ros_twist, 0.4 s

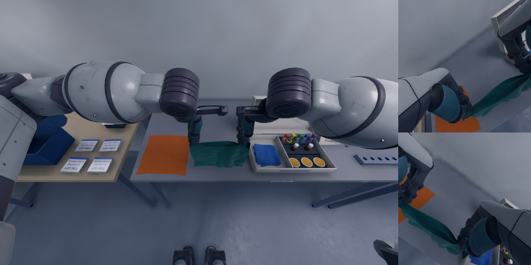R 446 -172 257, -24 -2 -97, 97 5 -24, 0, tips 21 48 154, 32 60 154, 5 60 154. L 447 18 258, -23 1 -97, -97 3 23, 0, tips 21 -50 153, 31 -60 154, 6 -61 155. Base. Head 0 50. Camera 135 0 671, 64 0 -77, 0 -100 0

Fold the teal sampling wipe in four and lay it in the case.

right_twist: {linear: {x: 0.037, y: 0.003, z: -0.075}, angular: {x: 0.00, y: -0.05, z: 0.00}}
right_gripper: {position: 0.000}
right_thumb: {thumb_x: 0.000, thumb_y: 0.000, thumb_z: 0.000}
right_index: {index_x: 0.000, index_y: 0.000, index_z: 0.000}
right_middle: {middle_x: 0.000, middle_y: 0.000, middle_z: 0.000}
left_twist: {linear: {x: 0.039, y: 0.002, z: -0.074}, angular: {x: -0.01, y: -0.06, z: 0.00}}
left_gripper: {position: 0.001}
left_thumb: {thumb_x: 0.000, thumb_y: 0.000, thumb_z: 0.000}
left_index: {index_x: 0.000, index_y: 0.000, index_z: 0.000}
left_middle: {middle_x: 0.000, middle_y: 0.000, middle_z: 0.000}
cmd_vel: {linear: {x: 0.000, y: 0.000}, angular: {z: 0.000}}
head: {pan: 0.00, tilt: 0.00}
